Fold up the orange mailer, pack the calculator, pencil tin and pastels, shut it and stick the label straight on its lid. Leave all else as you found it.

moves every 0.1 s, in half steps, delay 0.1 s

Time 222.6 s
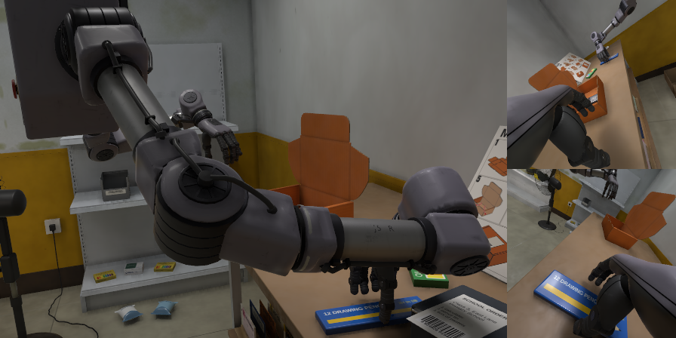C512 R545595401488599498481500598072t515503625i524590626m505590625r485590622l464586610e485539356 L472563562513598488430518569073t515497625i524410626m505409626r485409622l463411609e379547572

R499514498
hold
hold
Rt500501500i500499500m500498500r500499500l500501499
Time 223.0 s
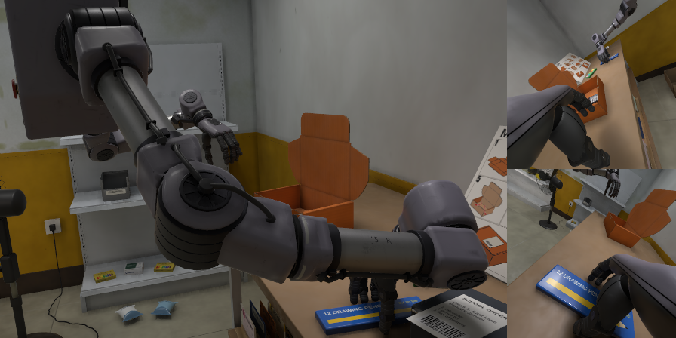C512 R545597401488599498480499598071t515503625i524590626m505590625r485590622l464585610e485540357 L472563562513598488430518569073t515497625i524410626m505409626r485409622l463411609e379547572

Rt500504500i500496500m500495500r500495500l500498499
hold
Rt500504500i500496500m500495501r500495500l500499499
Rt500504500i500496500m500495501r500495500l501497500
Rt500504500i500496500m500495500r500495500l501495500
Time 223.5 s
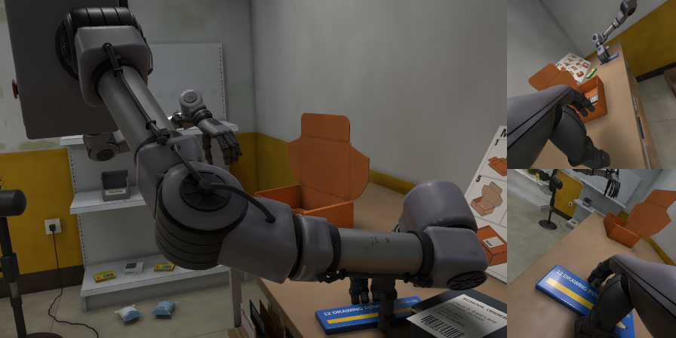C512 R545597401488599499480499598062t515508625i524584626m505587625r486583622l464583609e485540357 L472563562513598488430518569073t515497625i524410626m505409626r485409622l463411609e379547572

Rt500504500i500496500m500495500r500495500
Rt500504500i500495500m500495500r500495500l501496500
Rt500504500i500495500m500495500r500495500l501495500
Rt500499500i500495500m500495500r500499500l501495500
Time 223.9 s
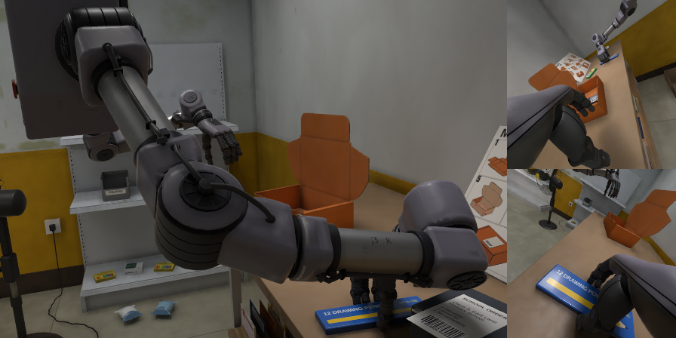C512 R545597401488599499480499598055t515511625i523579626m505583625r486578622l466576609e485540357 L472563562513598488430518569073t515497625i524410626m505409626r485409622l463411609e379547572

Ri500500499m500495500l501496500
Ri500501500m500495501r500501500l501495500
Rm500495500l501495500
Rm500495500l501495500
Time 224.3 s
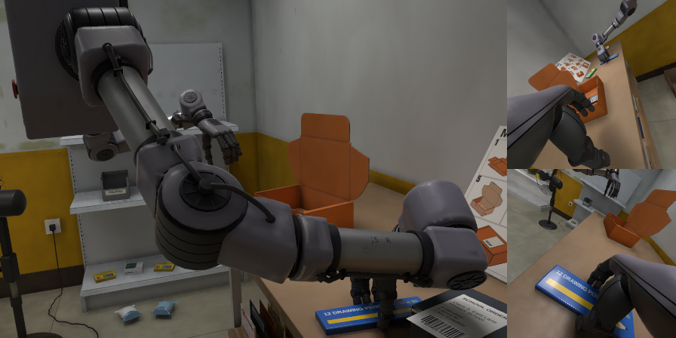C512 R545597401488599499480499598054t515510625i523580626m505578625r486579622l467570609e485540357 L472563562513598488430518569073t515497625i524410626m505409626r485409622l463411609e379547572

Rm500495500l500499500
Rt500507500i500497500m500499500r500499500l499505500
Rt500516499i499493499m500498500r500498499
Rt501523497i499489498m500496499r500497499
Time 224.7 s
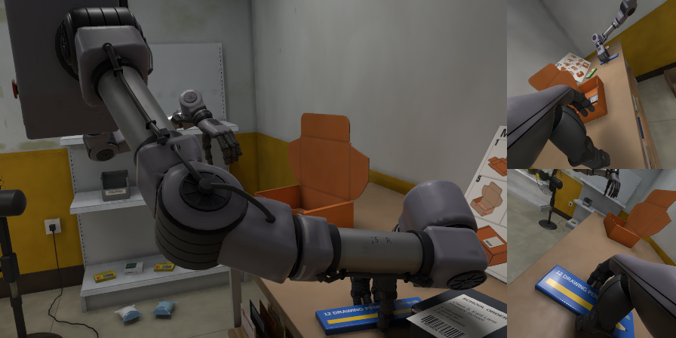C512 R545597401488599498480499598051t515511625i523578626m505577625r486578622l467573610e485540357 L472563562513598488430518569073t515497625i524410626m505409626r485409622l463411609e379547572

Rt501522496m500494498r500497500l500499500
Rt502523496i499488498m500491498l500499500
Rm500491499r500497500
Rl500499500
Rr500497499
R500494500
R500456500
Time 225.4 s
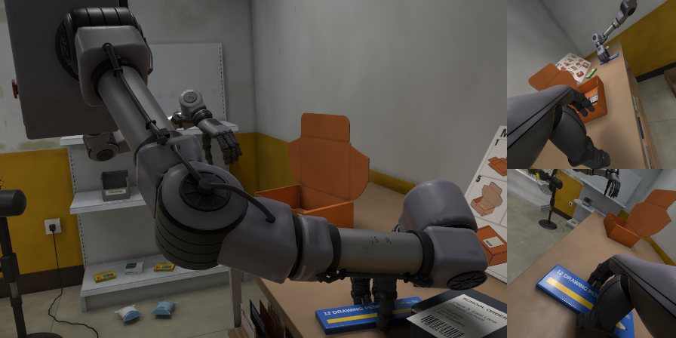C512 R545597401488599498480499598050t515513624i523578625m505577625r487577621l467572610e485540356 L472563562513598488430518569073t515497625i524410626m505409626r485409622l463411609e379547572

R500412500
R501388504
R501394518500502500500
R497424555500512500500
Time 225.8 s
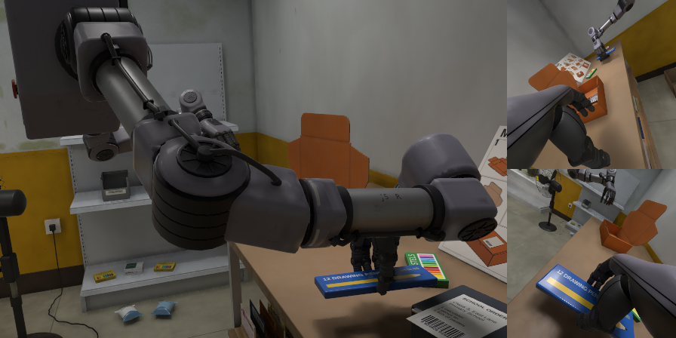C512 R545577402489599498481500598049t515513624i523578625m505577625r487577621l467572610e487529349 L472563561513598488430518569073t515497625i524410626m505409626r485409622l463411609e379547572

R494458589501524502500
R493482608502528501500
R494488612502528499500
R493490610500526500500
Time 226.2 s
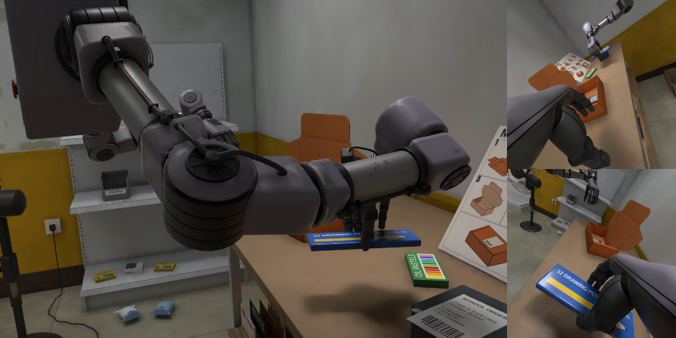C512 R543571423488599500499500600050t515513624i523578625m505577625r487577621l467572610e489536356 L472563562513598488430518569073t515497625i524410626m505409626r485409622l463411609e379547572

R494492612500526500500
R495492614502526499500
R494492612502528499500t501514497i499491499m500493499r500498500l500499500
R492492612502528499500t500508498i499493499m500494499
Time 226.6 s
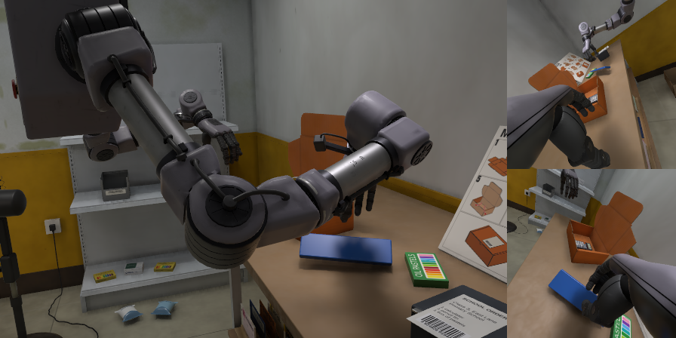C512 R542569447488599502518500598015t517536621i522565623m505568624r487574621l467572610e491549373 L472563562513598488430518569073t515497625i524410626m505409626r485409622l463411609e379547572

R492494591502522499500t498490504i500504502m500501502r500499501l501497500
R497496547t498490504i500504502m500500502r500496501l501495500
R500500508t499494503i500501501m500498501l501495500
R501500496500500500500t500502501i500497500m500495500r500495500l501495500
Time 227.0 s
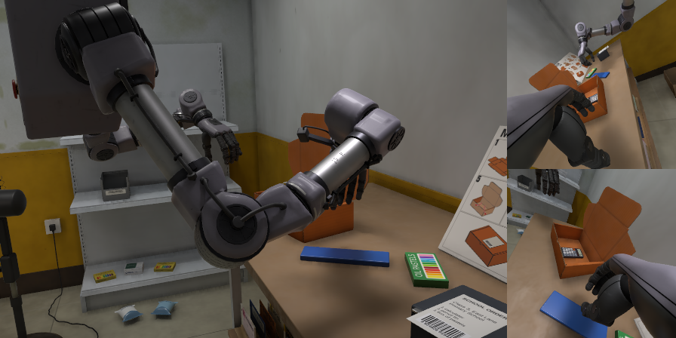C512 R541568459488599504528500596021t515529624i522565625m505566625r487571622l468567610e491555384 L472563562513598488430518569073t515497625i524410626m505409626r485409622l463411609e379547572

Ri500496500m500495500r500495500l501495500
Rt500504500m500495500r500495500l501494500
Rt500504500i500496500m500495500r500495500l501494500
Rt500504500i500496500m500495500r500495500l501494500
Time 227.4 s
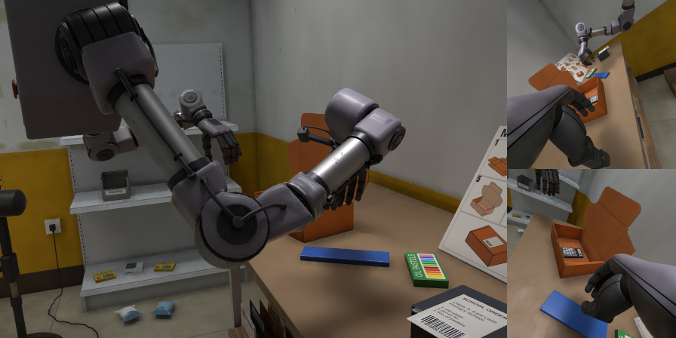C512 R541568459488599504528500596011t515534624i522561625m505559625r488565622l469560610e491555384 L472563562513598488430518569073t515497625i524410626m505409626r485409622l463411609e379547572

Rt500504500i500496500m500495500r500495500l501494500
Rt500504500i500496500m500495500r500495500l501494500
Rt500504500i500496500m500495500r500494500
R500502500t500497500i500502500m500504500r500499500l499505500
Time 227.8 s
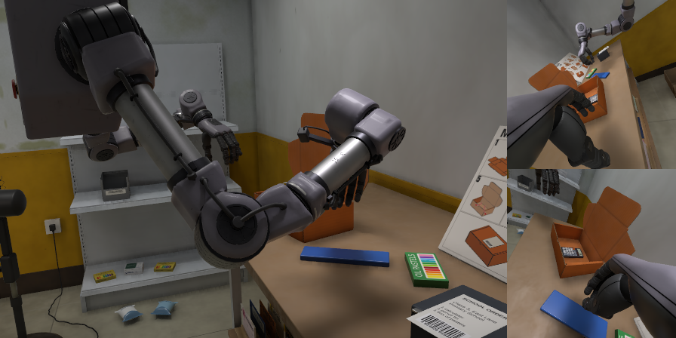C512 R541568459488599504528500596000t515539624i521556625m505553625r488558622l471553610e491555384 L472563562513598488430518569073t515497625i524410626m505409626r485409622l463411609e379547572

R502514501499500498500t500493500i501506500m500509500r500504500l498508500
R502526501499500496500t500489500i501510500m500512500r499509500l497513500
R502532501499500496500t500489500i501511500m500512500r499509500l497512500
R504530501499500496500t500489500i501511500m500511500r499509500
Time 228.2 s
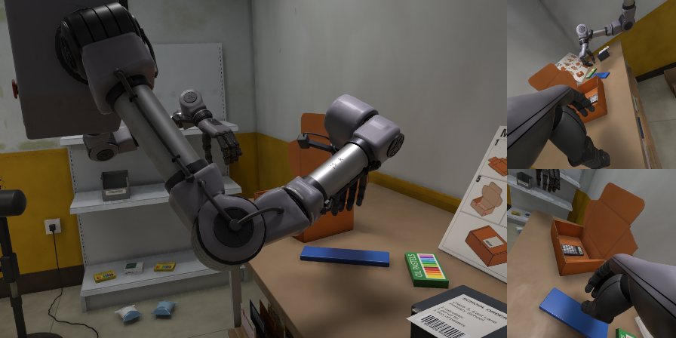C512 R542573459490599503528500596021t515529624i522565625m505565625r488565622l468566610e489556384 L472563562513598488430518569073t515497625i524410626m505409626r485409622l463411609e379547572

R506530500498500494500t500489500i501511500m500511500r499510500l498509500
R504532501498500494500t500489500i501510500m500511500r499511500l498511500
R502532501499500496500t500489500i501510500m500511500r499512500l498510500
R502532501499500496500t500489500i501511500m500511500r499512500l498512500
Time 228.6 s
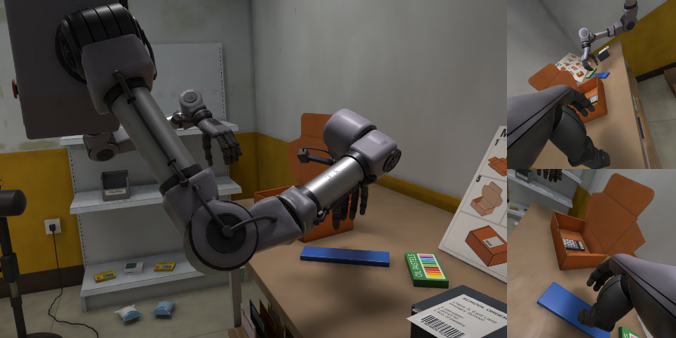C512 R543579459493600502528500596049t515515625i523579625m505579625r486579622l465579610e486558385 L472563562513598488430518569073t515497625i524410626m505409626r485409622l463411609e379547572

R504532501498500494500t500489500i501511500m500510500r499511500
R504532501498500494500m500507500
R504532501498500494500l499503499
R505532503499500496500
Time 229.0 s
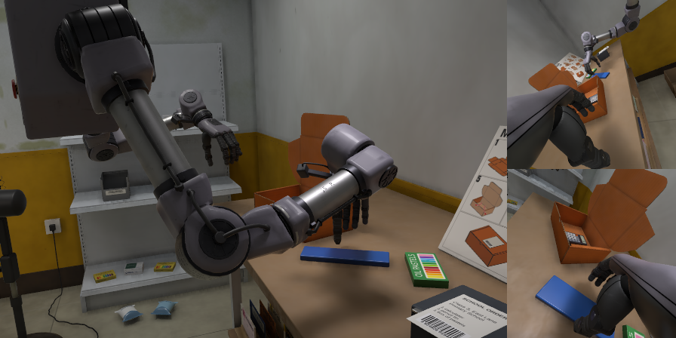C512 R544586459497600501528500596070t515505625i524590625m505589625r485589622l463588610e483560386 L472563562513598488430518569073t515497625i524410626m505409626r485409622l463411609e379547572

R504532501499500496500
R502532501499500496500
R502532499499500496500
R500532500
